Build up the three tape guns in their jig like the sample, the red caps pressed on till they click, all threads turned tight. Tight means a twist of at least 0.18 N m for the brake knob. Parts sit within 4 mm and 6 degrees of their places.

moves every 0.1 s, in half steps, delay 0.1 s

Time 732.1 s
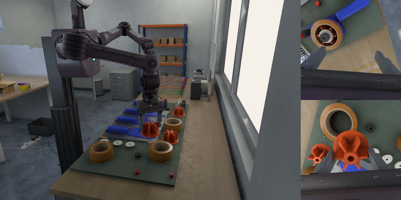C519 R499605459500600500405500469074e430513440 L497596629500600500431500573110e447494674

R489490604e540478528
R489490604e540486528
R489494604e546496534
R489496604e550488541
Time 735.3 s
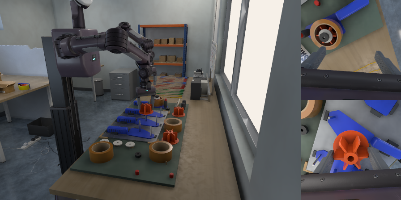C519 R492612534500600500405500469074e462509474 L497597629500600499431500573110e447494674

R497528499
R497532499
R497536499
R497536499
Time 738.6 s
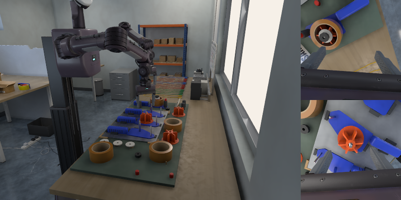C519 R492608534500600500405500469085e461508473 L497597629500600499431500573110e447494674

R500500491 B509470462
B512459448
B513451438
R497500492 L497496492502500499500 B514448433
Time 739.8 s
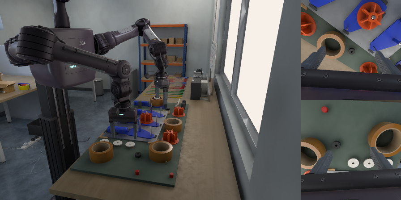C519 R470608440500600501401500511085e418508399 L514596525500600500467500595110e488494589

hold
hold
hold
hold
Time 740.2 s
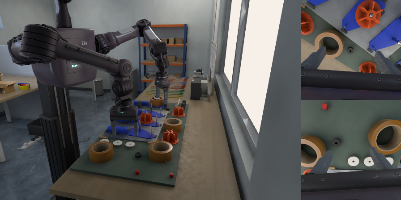C519 R471608443500600500401500511085e419508400 L515597528500600499467501594110e488494589

hold
hold
hold
R497498500 E509499
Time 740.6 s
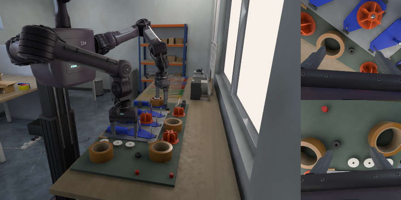C519 R471608442500600500401500511085e418508400 L515597527500600500467500595110e488494589

E533496
E565493
L497498497 E594490
E608488
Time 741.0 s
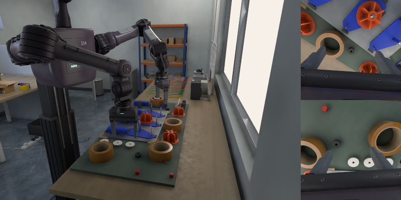C519 R471608442500600500401500511085e418508400 L515597527500600499467501594110e488494589

E602489
E577492
hold
hold
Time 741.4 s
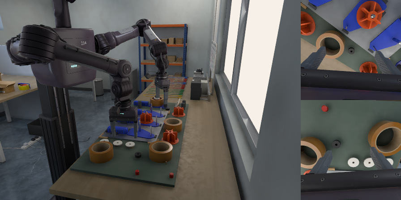C519 R471608442500600500401500511085e418508400 L515597527500600499467501594110e488494589

hold
hold
hold
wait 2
R488496483500502500500 L508504512500478500482e504520505
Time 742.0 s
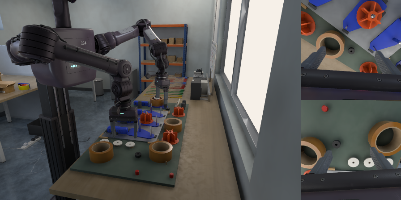C519 R471608442500600500401500511085e418508400 L515597527500600499467501594110e488494589

R477492465500506500500 L519510526500452500500e503542518
R467488448500510500500 L523514533500430500500e501544523
R458486432500510500500 L524516536500414500500
R450484421500510500500 L526516536502406499500
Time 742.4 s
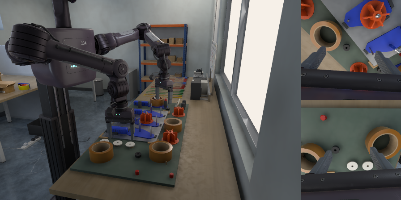C519 R467607435500600500401500515085e412507395 L519599532500600499438500579109e488501593

R446484416500512500500 L527514533502404499500
R446484414500512500500 L526516536500406500500
R448482416500510500500e423490476 L526516536500406500500
R448480416500510500500 L528516537500404500500e499512504
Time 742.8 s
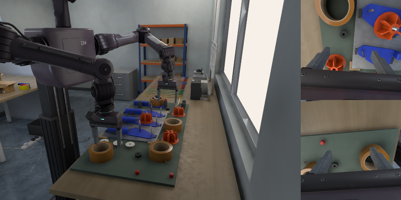C519 R456603417500600500403500524085e395506386 L525603540500600500402500518092e487506597

R449482417500512500500 L528516537499406498500e501510502
R446484416500512500500 L528516535501406497500e501510502
R446484414500512500500 L526516536500406500500e502512499
R448482414501512502500 L526516536500404500500
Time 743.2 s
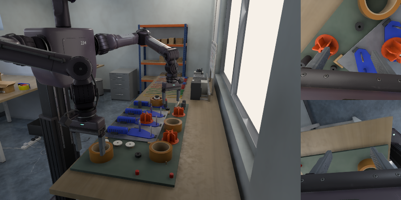C519 R445599398501600500405501532085e377505383 L532607548500600500415500447092e486509598

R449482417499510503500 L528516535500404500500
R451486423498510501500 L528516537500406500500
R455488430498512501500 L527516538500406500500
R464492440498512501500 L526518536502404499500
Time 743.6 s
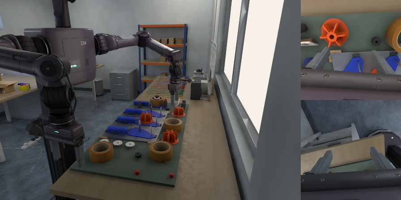C519 R435596382500600500408500539085e363508383 L538610555499600500464499407092e486512599

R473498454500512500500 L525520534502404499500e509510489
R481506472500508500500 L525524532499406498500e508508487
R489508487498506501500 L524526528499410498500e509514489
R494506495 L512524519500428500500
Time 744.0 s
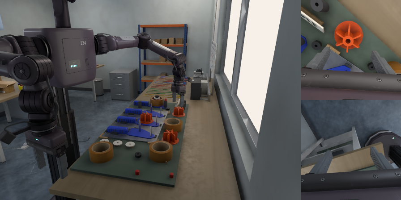C519 R429596370500600501412500547085e358509383 L544615562500600500536500407092e487515598

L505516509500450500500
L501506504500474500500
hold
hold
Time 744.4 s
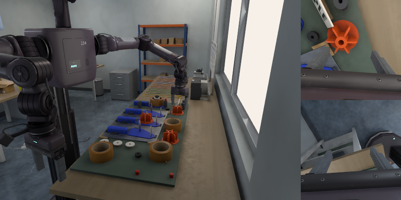C519 R428597369500600500412500548085e358510383 L547620566500600500575500434092e487518597

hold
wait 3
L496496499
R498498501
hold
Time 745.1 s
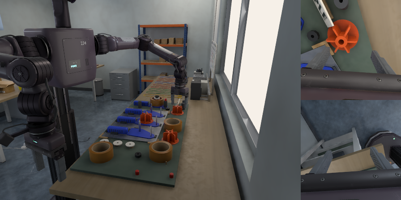C519 R428597369500600500412500548085e358510383 L547619566500600500576500435092e487518597

hold
L495498512501498497500
L493496525501496497500
L491494532500494500500
L491496532500494500500
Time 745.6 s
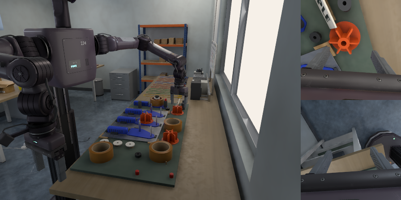C519 R428597369500600500412500548085e358510383 L546619568501600500577500436092e486518599

L494502521500494500500
L497504509
L497502503
L498500501
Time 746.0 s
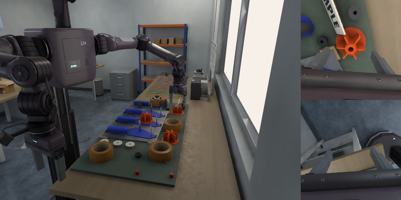C519 R428597369500600500412500548085e358510383 L545620573500600500579500439092e484518601

hold
hold
L496514501
L498528501
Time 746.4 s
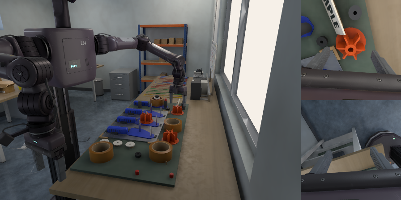C519 R428597369500600500412500548085e358510383 L545620573500600500579500439092e484518601

L499536503
L498536501
L498526501
L498514501
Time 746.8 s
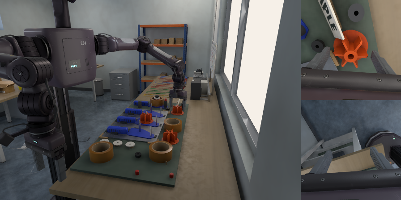C519 R428597369500600500412500548085e358510383 L545628573500600500579500439092e486520599

hold
L496500501
L496498501500500500469
hold
